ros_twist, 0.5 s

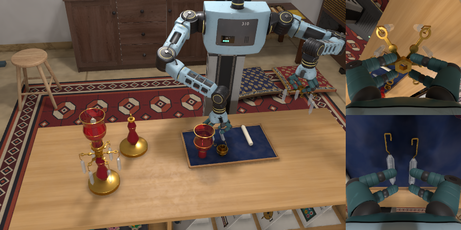R 470 -101 30, 1 1 -100, 15 -99 -1, 20, tips 19 -18 109, 19 18 109, -19 18 109, -19 -18 109. L 397 278 231, -1 0 -100, 69 72 -1, 21, tips 19 19 109, 19 -19 110, -19 -19 109, -19 19 109. Base. Camera 1699 -316 1118, -78 0 -62, 0 100 1

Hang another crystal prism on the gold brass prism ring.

right_twist: {linear: {x: 0.000, y: -0.017, z: 0.003}, angular: {x: -0.01, y: -0.01, z: 0.02}}
right_gripper: {position: 0.020}
right_thumb: {thumb_x: 0.000, thumb_y: 0.000, thumb_z: 0.000}
right_index: {index_x: 0.000, index_y: 0.000, index_z: 0.000}
right_middle: {middle_x: 0.000, middle_y: 0.000, middle_z: 0.000}
right_ring: {ring_x: 0.000, ring_y: 0.000, ring_z: 0.000}
left_twist: {linear: {x: 0.000, y: -0.001, z: 0.000}, angular: {x: 0.00, y: 0.00, z: 0.00}}
left_gripper: {position: 0.007}
left_thumb: {thumb_x: 0.000, thumb_y: 0.000, thumb_z: 0.000}
left_index: {index_x: 0.000, index_y: 0.000, index_z: 0.000}
left_middle: {middle_x: 0.000, middle_y: 0.000, middle_z: 0.000}
left_ring: {ring_x: 0.000, ring_y: 0.000, ring_z: 0.000}
cmd_vel: {linear: {x: 0.000, y: 0.000}, angular: {z: 0.000}}
